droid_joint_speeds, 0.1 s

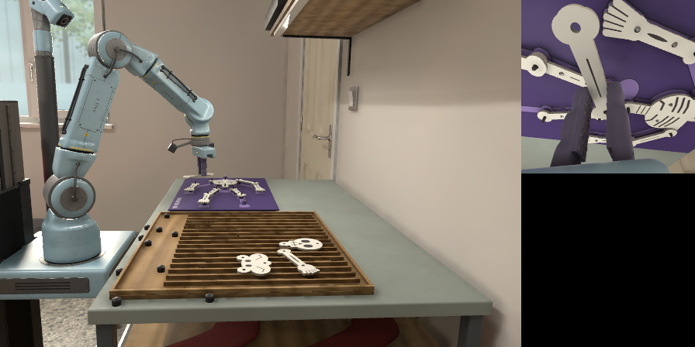R joints -31 13 4 116 -18 58 -5, 401 230 941, 4 1 -100, -43 90 -1, 15. Torso joints 405. Base. Camera 495 -1087 1173, 8 98 -18, 100 -7 2

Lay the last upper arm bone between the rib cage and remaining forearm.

[-0.30, 0.47, 0.26, -0.68, -0.25, 0.42, -0.25, 0.84, 0.000, 0.000, 0.000, 0.00]
